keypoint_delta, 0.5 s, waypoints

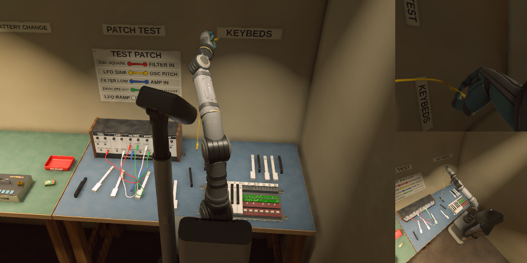R 68 551 1397, 56 32 76, -31 -77 56, 1, tips 16 29 91, 16 47 92, 6 38 52. Base. Camera 1244, 0 58 81, 100 0 0

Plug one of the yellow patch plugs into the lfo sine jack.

R409532492456525513454535509t501514492i503486490m500500500 B500500500
